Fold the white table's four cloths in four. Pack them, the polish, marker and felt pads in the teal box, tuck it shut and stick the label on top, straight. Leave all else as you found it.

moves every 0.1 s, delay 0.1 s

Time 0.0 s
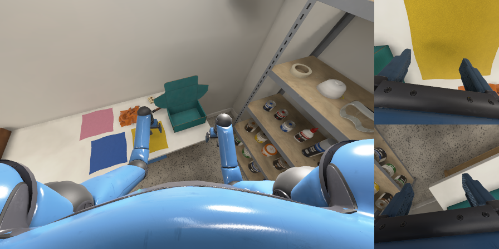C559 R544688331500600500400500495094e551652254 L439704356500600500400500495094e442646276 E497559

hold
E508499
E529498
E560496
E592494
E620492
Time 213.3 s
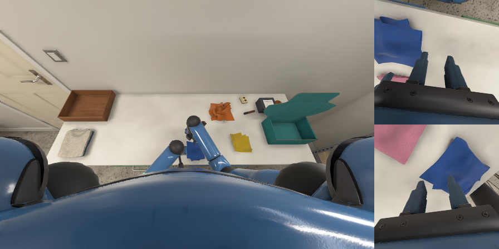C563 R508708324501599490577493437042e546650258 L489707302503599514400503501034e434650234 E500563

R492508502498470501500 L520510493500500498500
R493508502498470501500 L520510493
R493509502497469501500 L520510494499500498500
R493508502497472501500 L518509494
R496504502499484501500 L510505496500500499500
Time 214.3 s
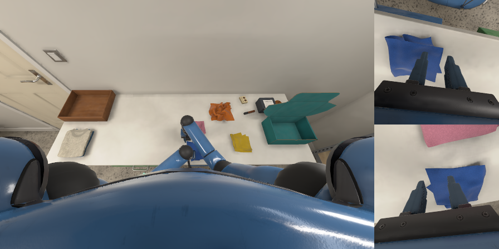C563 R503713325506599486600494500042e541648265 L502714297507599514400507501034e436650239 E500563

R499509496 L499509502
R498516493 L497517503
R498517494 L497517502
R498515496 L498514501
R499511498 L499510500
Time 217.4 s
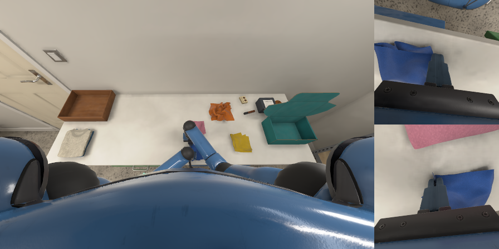C563 R507724322506599486600494499003e542649263 L504724298507599514400507501000e438651241 E500563

hold
R501501499500500500495 L500500500500500500495
hold
hold
L501500500
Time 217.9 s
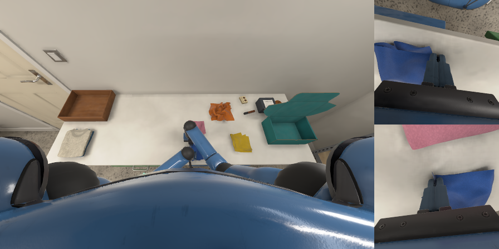C563 R507724322506599486600494499004e543649263 L504724298507599514400507501004e439651241 E500563

hold
hold
hold
hold
hold
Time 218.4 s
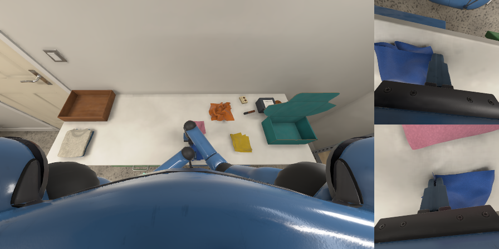C563 R507724322506599486600494499003e543649263 L504724298507599514400507501000e439651241 E500563

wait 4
R501496500499500501500 L498494499501500502510
R502492500499500502500 L497488498501500503520
R502490500500500503500 L497486498501500503500
R502489500500500503500 L498486498502500503530
R502489501500500503500 L499485499502500503500
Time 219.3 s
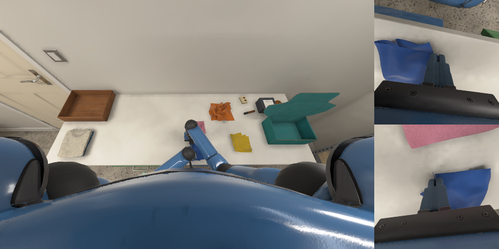C563 R508721322503599486600497499003e544649261 L503720298504599515400504501010e438651241 E500563

R502489501500499503500 L499485499501500503511
R503489501500500502500 L500485499
R504489501500500502500 L501485500500500501506
R504488501 L502484500
R504488501500500501500 L503484500500500500505
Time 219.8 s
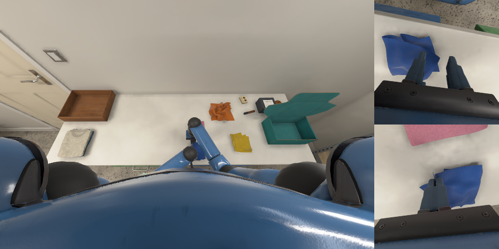C563 R510715323498599486600502499003e546650260 L503712297500599517400500501042e438651241 E500563

R504488501500500502500 L504484499
R505488500 L505484499500500500506
R505488500500500501500 L506483500
R505488501500500501500 L507483500500500500506
R506488502500500502500 L508483500
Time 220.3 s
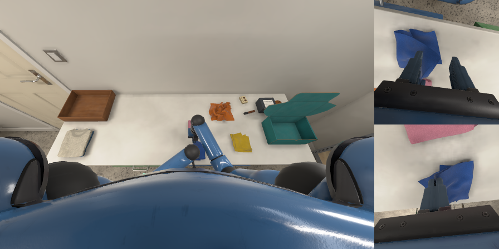C563 R512708323496599486600504499003e547650258 L505703297500599517400500501053e439651242 E500563

R507487501 L509482500500500500505
R507487501500500501500 L510482500
R506488501500500501500 L509484499
R504493501 L506490499
R501498500499500501500 L502497500
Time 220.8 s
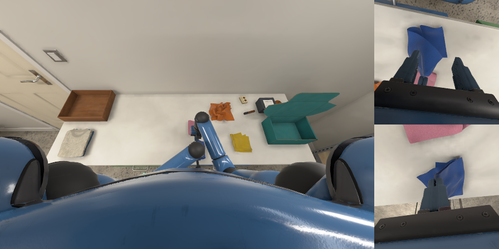C563 R516702324493599487600507499003e548650257 L510693297500599517400500501064e443651245 E500563

hold
R499500500500500500500
hold
hold
hold
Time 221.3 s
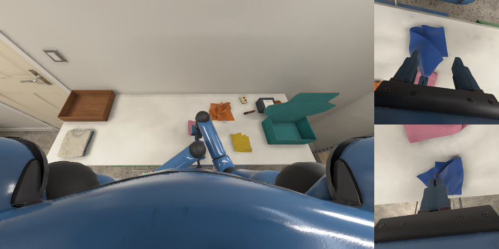C563 R516701324493599486600507499003e548650258 L511692297500599517400500501064e444651246 E500563

L493500502498499494500
L485501504497498488500
L482501505496498485500
L483501504496498485497
L486501504497498486500
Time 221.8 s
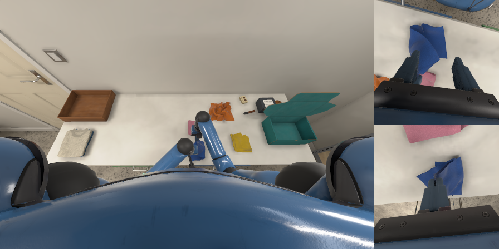C563 R516701324493599486600507499003e548650258 L505693299517598512402518498064e438651240 E500563

L489501505497498486500
L492501506496498486500
L493502505497499486500
L495502505499504488500
L496502505502509490500
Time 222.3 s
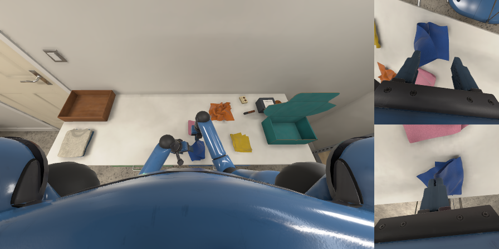C563 R516701324493599486600507499003e548650258 L499694302544589505411545495061e435649228 E500563

L497502506503512491497
L497503506503513491500
L497503506503512491500
L497504505503512492500
L498504505503512492500
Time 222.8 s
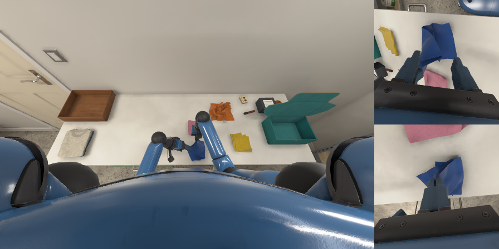C563 R516701324493599486600507499003e548650258 L498695305559581499420558516058e439649229 E500563

L498504505503512491500
L498505505503512491500
L498505505503513491500
L499505505503513491500
L500505505503512492500
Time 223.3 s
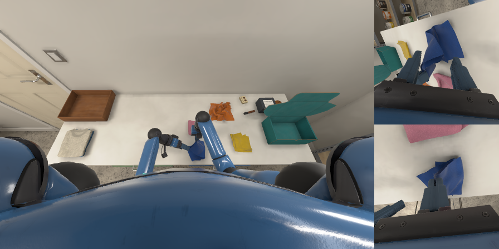C563 R516701324493599486600507499003e548650258 L497698308570570488438569537058e443650235 E500563

L500506505503512492500
L500506505503511492500
L500503503502507495500
hold
hold
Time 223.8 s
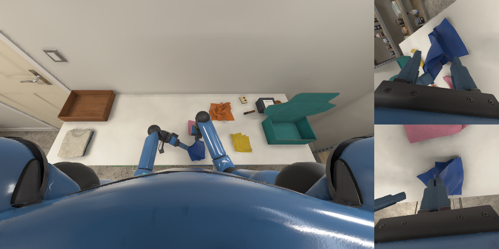C563 R516701324493599486600507499003e548650257 L497700310576561477455574550058e445651244 E500563

L500500499
hold
L500501500
L500501500
L500501500
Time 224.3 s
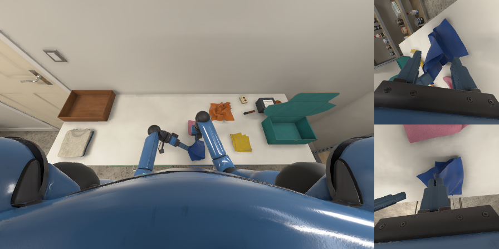C563 R516701324493599486600507499003e548650258 L497701310576561477455574550058e445651244 E500563

hold
hold
hold
L506503502
L511507504500500500504
L513508504
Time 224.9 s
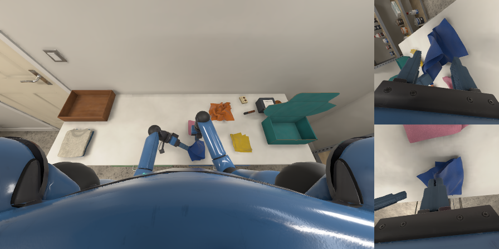C563 R516701324493599486600507499003e548650258 L498701310576561478455574550058e445651245 E500563

L512508503
L511508502
L510507500
L510507499
L510507498
